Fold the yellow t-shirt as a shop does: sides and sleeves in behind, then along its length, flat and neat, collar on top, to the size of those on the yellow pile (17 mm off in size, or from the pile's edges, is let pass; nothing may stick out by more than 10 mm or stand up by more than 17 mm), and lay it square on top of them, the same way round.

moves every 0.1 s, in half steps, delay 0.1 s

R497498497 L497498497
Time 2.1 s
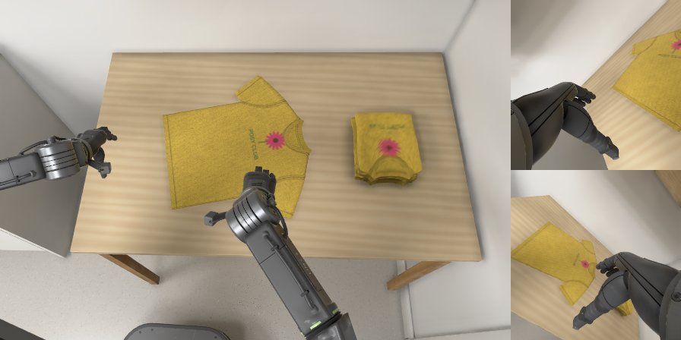C566 R494706323500600500506500600080t513490603i518589604m503590605r489590602l476588586e529669234 L405719356500600500494500400081t513510603i518411604m503410605r489410602l476412586e335668300

R506502503499506501500
R538516519494528506500
R596538543487566510500e479468530
R665560559484604510500e463450548 L499500499
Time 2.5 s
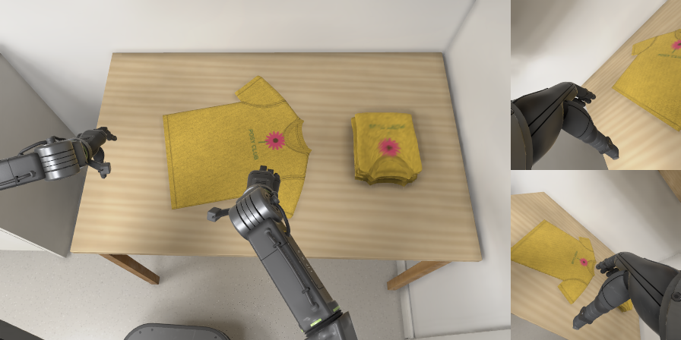C566 R499709326496600497520504598080t513490603i518589604m503590605r489590602l476588586e528668235 L405719356500600500494500400081t513510603i518411604m503410605r489410602l476412586e335668300

R720564558490632501500e450440566
R742550540499636490500e447446572
R715524519509616480500e450456566
R648504503510578479500e463472548
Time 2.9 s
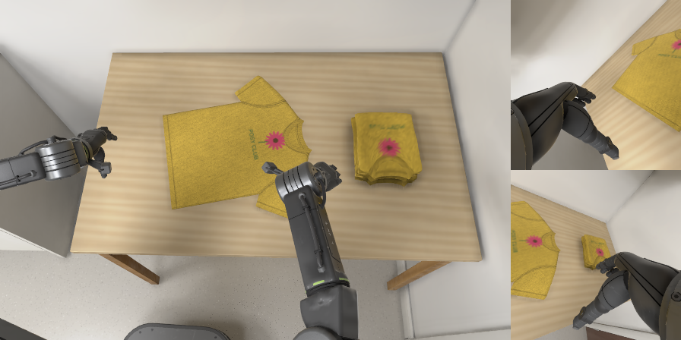C566 R536718334493600496580508560080t513490603i518589604m503590605r490590602l476588586e520659246 L405719356500600500494500400081t513510603i518411604m503410605r489410602l476412586e335668300

R579494495507542484500
hold
R509496497
hold
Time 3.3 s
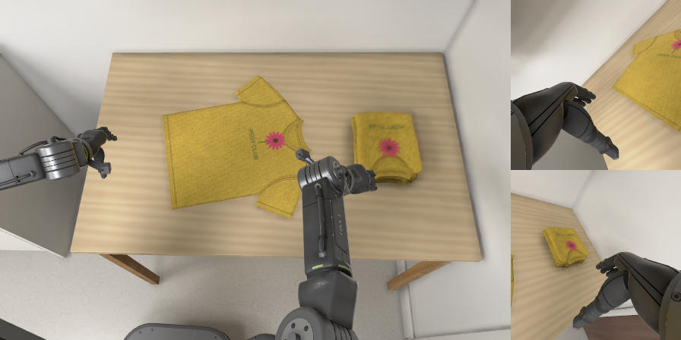C566 R546718334499600500590501545080t513490603i518589604m503590605r490590602l476588586e518657248 L405719356500600500494500400081t513510603i518411604m503410605r489410602l476412586e335668300

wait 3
R497496497
R496496496
R496496496
R496496496
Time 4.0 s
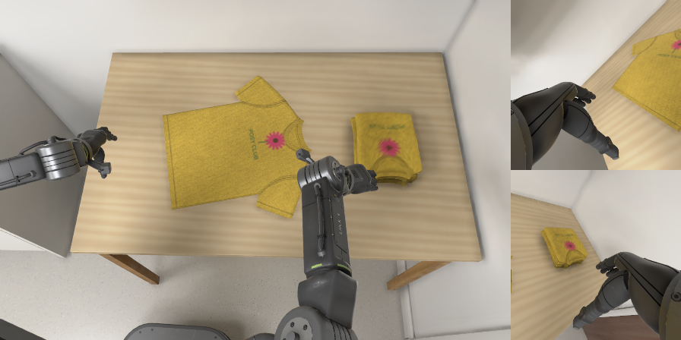C566 R546718334499600500590501544080t513490603i518589604m503590605r490590602l476588586e518657248 L405719356500600500494500400081t513510603i518411604m503410605r489410602l476412586e335668300

hold
hold
hold
B500497502
B500489508
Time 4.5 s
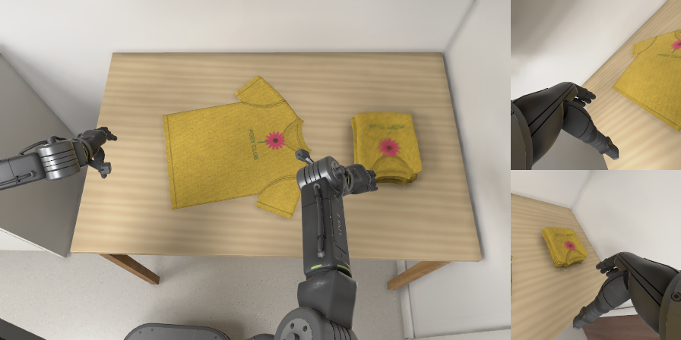C566 R546717334500600500590500544080t513490603i518589604m503590605r490590602l476588586e518657248 L405719356500600500494500400081t513510603i518411604m503410605r489410602l476412586e335668300

B501478516
R506502497500500500500 B501467523
B502458529
B502451535
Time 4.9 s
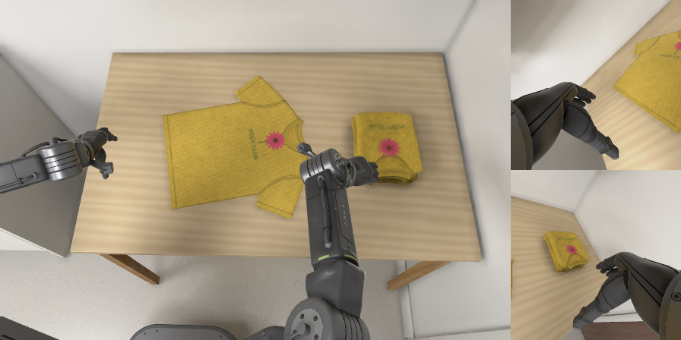C566 R549717341500600500587500549080t513490603i518589604m503590605r489590602l476588586e529657255 L408719356500600500499500400081t513510603i518411604m503410605r489410602l476412586e343668295

R501500499 B503446539
B503442541
B504440542
B504441542
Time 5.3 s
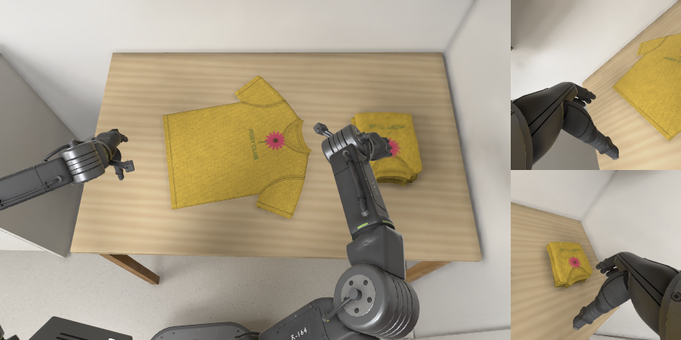C566 R558717357500600500581500559080t513490603i518589604m503590605r489590602l476588586e548657270 L416719355500600500511500401081t513510603i518411604m503410605r489410602l476412586e358668287

B503444540
B502450536
B502457531
B502465524
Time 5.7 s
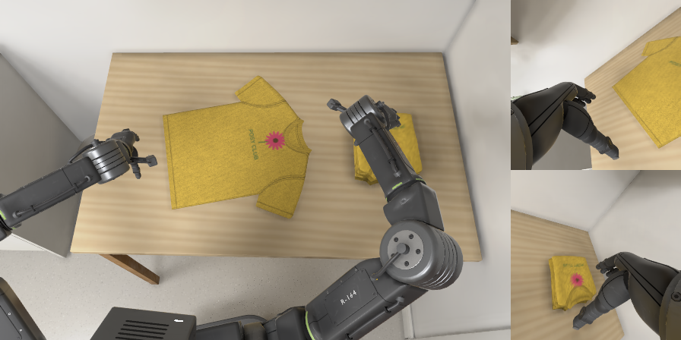C566 R565718372500600500574501567080t513490603i518589604m503590605r490590602l476588586e560657282 L423719356499600500521500402081t513510603i518411604m503410605r489410602l476412586e370668282

B501475517
B500486510
hold
hold
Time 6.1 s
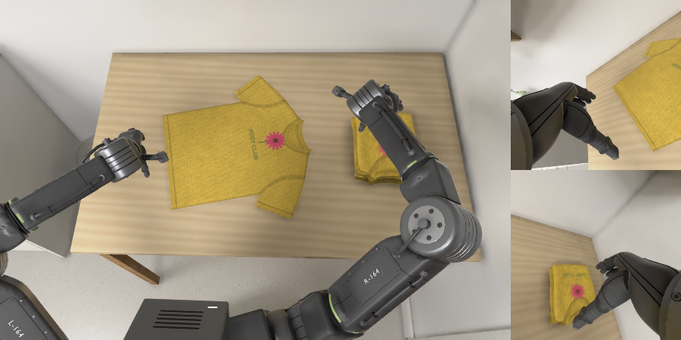C566 R567718381500600500570501571080t513490603i518589604m503590605r490590602l476588586e568657290 L427719356499600500527500404081t513510603i518411604m503410605r489410602l476412586e378668279

hold
hold
hold
hold
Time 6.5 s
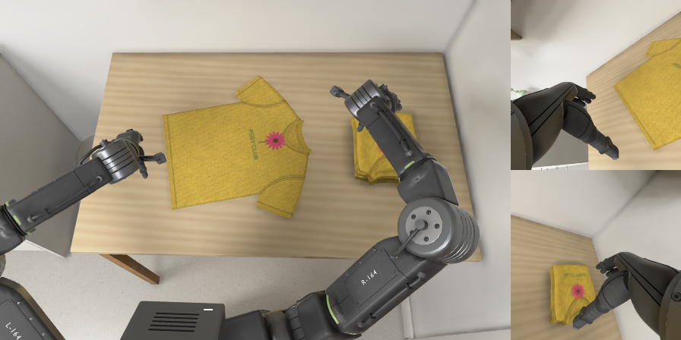C566 R566717380500600500570500571080t513490603i518589604m503590605r489590602l476588586e568657290 L426719356500600500527500404081t513510603i518411604m503410605r489410602l476412586e378668280

hold
hold
hold
R500490497e499492504 L500490497e503492503
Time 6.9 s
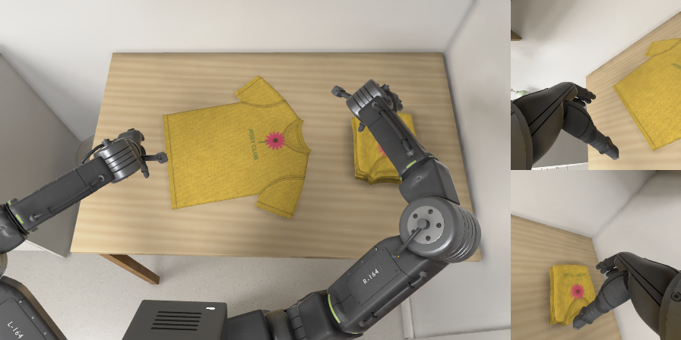C566 R566717380500600500570500571080t513490603i518589604m503590605r490590602l476588586e568657290 L426719356500600500527500404081t513510603i518411604m503410605r489410602l476412586e378668280

R500474497e499476504 L500474497e503476503
R500456497e499460504 L500456497e501460501
R499442496e497450503 L499444496e501450501
R497440497e497448503 L497440497e501448501
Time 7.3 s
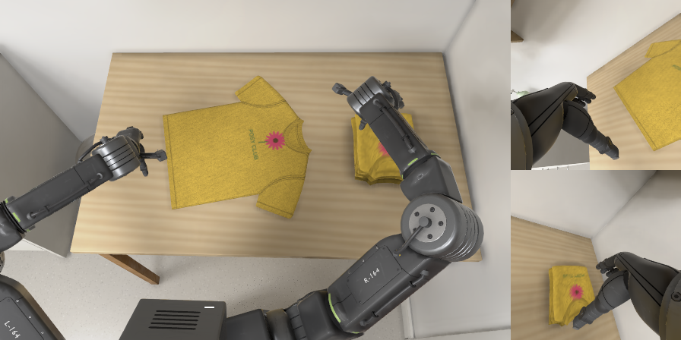C566 R567713380500600500570500571080t513490603i518589604m503590605r489590602l476588586e568652290 L427714356500600500527500404081t513510603i518411604m503410605r489410602l476412586e378662280

R497448497e499450504 L497448497e500450503
R497466497e500462506 L499466499e501464504
hold
hold
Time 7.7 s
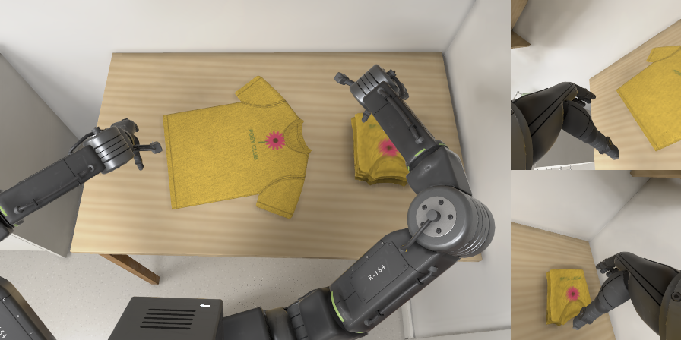C566 R567705380500600500570500571080t513490603i518589604m503590605r490590602l476588586e568645290 L426707356500600500527500404081t513510603i518411604m503410605r489410602l476412586e378655280

hold
hold
R500496497
R507498493500502500500
R523500486500504500500
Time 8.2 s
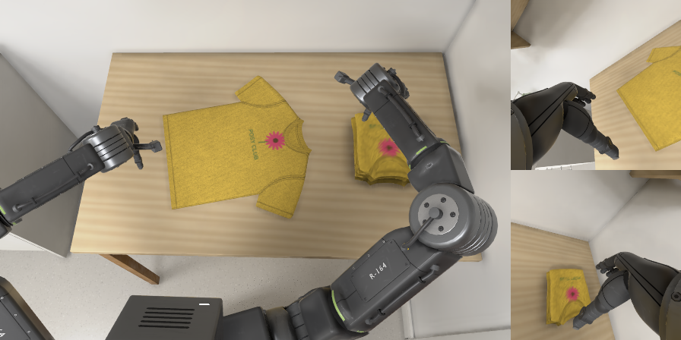C566 R567705380500600500570500571080t513490603i518589604m503590605r489590602l476588586e568645290 L426706356500600500527500404081t513510603i518411604m503410605r489410602l476412586e378655280

R544504473500510500500
R565510458500514500500
R584522443499520501500
R595536429497522503500e553530448 L499498496
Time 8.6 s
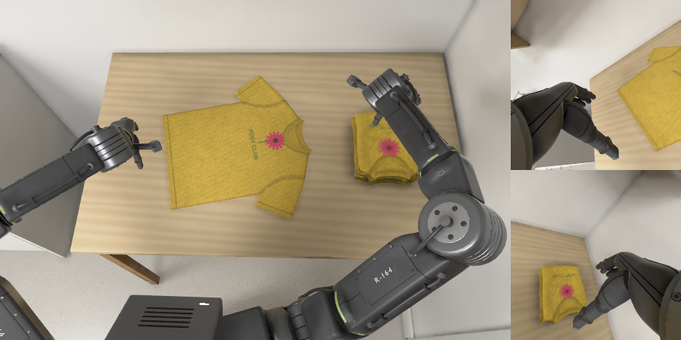C566 R576707375499600500575501566080t513490603i518589604m503590605r490590602l476588586e573646285 L426706356500600500527500404081t513510603i518411604m503410605r489410602l476412586e378655280

R598556417496524504500e560544444
R591578410493524507500e565558441
R574602407491522511500e567572443
R547622408489518514500e567588448
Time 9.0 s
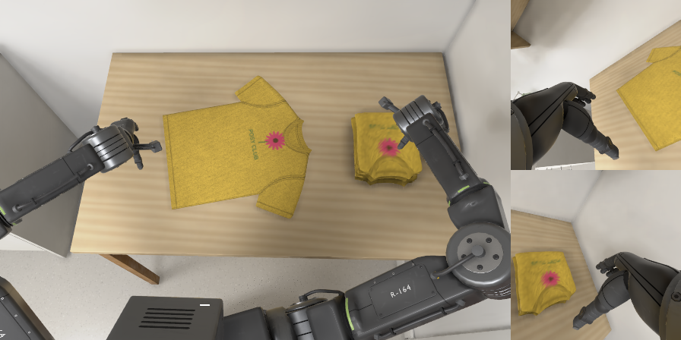C566 R592719361495600498583506555080t513490603i518589604m503590605r489590602l476588586e584655275 L427706356500600500527500404081t513510603i518411604m503410605r489410602l476412586e378655280

R513640417486510517500e563604458
R472652429484502518500e555616474
R431658447486496520500e544624496
R389656464487488521500e532632516
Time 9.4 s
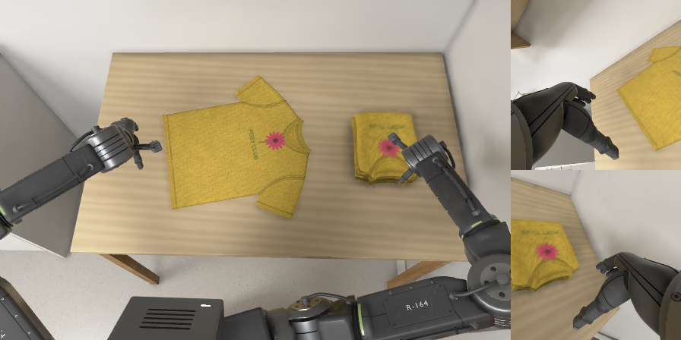C566 R591743348484598491584519551080t513490603i518589604m503590605r489590602l476588586e593672268 L427706356500600500527500404081t513510603i518411604m503410605r489410602l476412586e378655280

R353644482490480521500e517632543
R323622497494472517500e502618565
R306592506497466511500e482598585
R303564508503460506500e472580592
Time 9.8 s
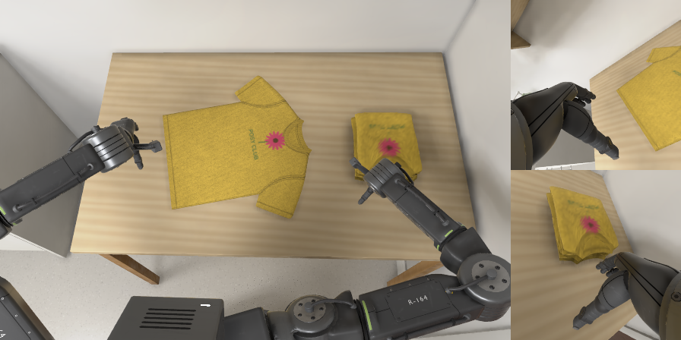C566 R564765347476596483574529561080t513490603i518589604m503590605r489590602l476588586e595692277 L427706356500600500527500404081t513510603i518411604m503410605r489410602l476412586e378655280

R312536509508458500500e464564594
R327514507513456496500e457544593
R350494505517456492500e451514593
R374482503520460486500e448478593
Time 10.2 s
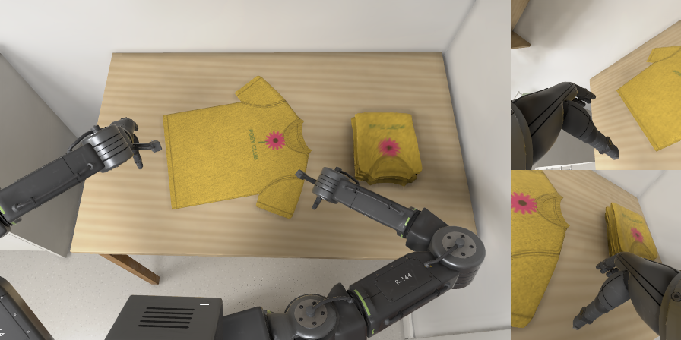C566 R534770349482597483557524579080t513490603i518589604m503590605r490590602l476588586e588701293 L426706356500600500527500404081t513510603i518411604m503410605r489410602l476412586e378655280

R400474504521464485500e450460580 Le501504501
R424470502520468483500e453452566 Le503502503
R445470501520472483500e460454551
R460472500517478486500e466460539
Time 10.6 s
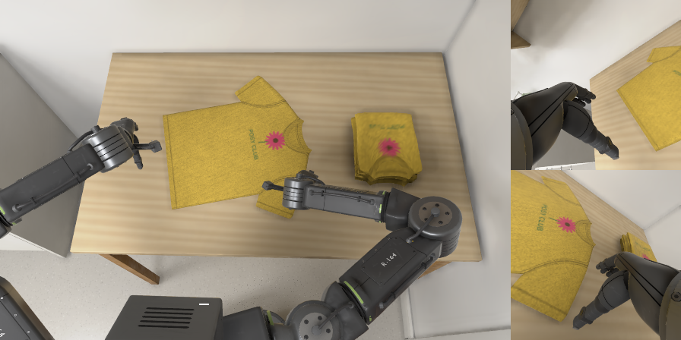C566 R520766350493599493541510590080t513490603i518589604m503590605r489590602l476588586e580694305 L426706356500600500527500404081t513510603i518411604m503410605r489410602l476412586e378655280

R472476500514484489500e473466530
R482482498511488492500e479472521
R489488500
hold
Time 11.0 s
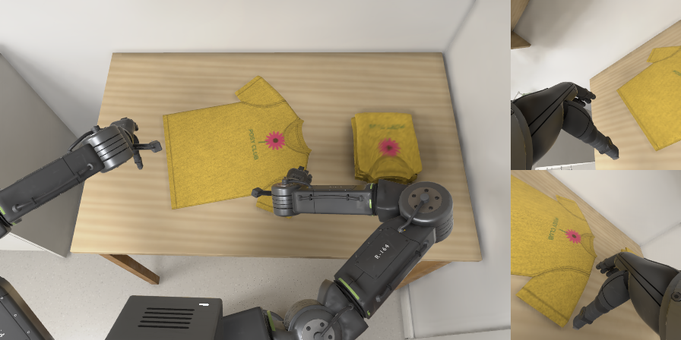C566 R517763350499600500534501594080t513490603i518589604m503590605r490590602l476588586e577689309 L426706356500600500527500404081t513510603i518411604m503410605r489410602l476412586e378655280

hold
hold
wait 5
R500502497t500504501i500496501m500496500r500496500l500497502 L501512496500508500500t500497501i500504501m500504500r500504500l500503502
R500506497t500509501i500491501m500490500r500491500l500493504 L504528496500514500500t500491501i500509501m500510500r500510500l500507504
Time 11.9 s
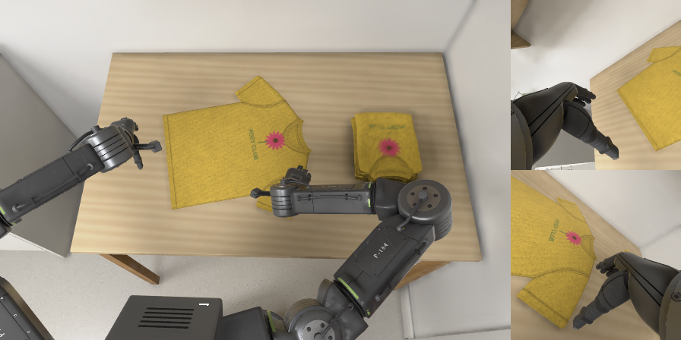C566 R516762351499600500534500594080t513490603i518589604m503590605r490590602l476588586e576689309 L426706356500600500526500404081t513510603i518411604m503411605r489410602l476412586e378655280

R500510497t500510501i500487501m500488500r500488500l500491504 L506542494500522500500t500488501i500513501m500512500r500512500l500509504
R497510497501500499500t500513500i500488500m500488500r500488500l501490504 L506548494500524500500t500488500i500512500m500512500r500512500l501510504
R497510497t500512500i500489500m500488500r500488500l501491502 L507552496501528499500t500489500i500511500m500512500r500512500l501509502
R499512496t500503500i500499500m500499500r500494500l500495501 L507556496501530499500t500497500i500501500m500501500r500506500
